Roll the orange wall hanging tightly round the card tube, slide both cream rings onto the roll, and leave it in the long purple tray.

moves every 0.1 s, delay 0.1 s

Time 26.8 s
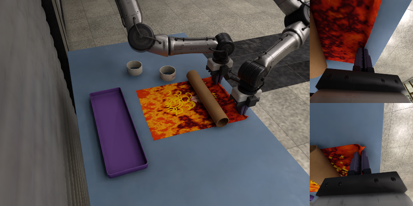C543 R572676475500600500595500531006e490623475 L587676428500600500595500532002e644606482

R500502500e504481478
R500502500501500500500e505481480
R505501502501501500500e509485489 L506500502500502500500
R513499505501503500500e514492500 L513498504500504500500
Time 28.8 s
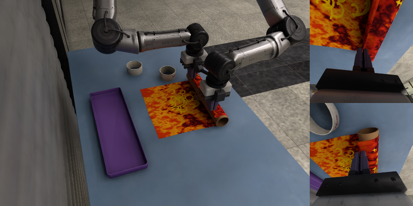C543 R540664466500600500596500528003e458610454 L552663418500600500596500528002e619614464

R497510499 L497516499
L501507500
R500501500 L500501500
hold
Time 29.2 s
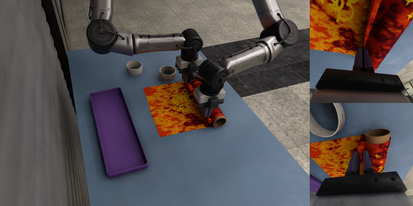C543 R538667466500600500596500528017e457611455 L551668418500600501596500528005e617615464

hold
hold
R500491500 L500489500
R499480500500500500494 L500474500500500500494
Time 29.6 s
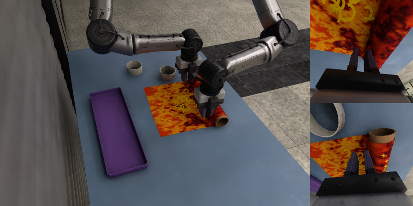C543 R538667466500600500596500528018e457611455 L550668418500600500596500528018e617615464

R508480499 L511474504e516489499
R520491500 L529488512e530489510
R531498504 L542498519e538489520
R533500505 L544500521
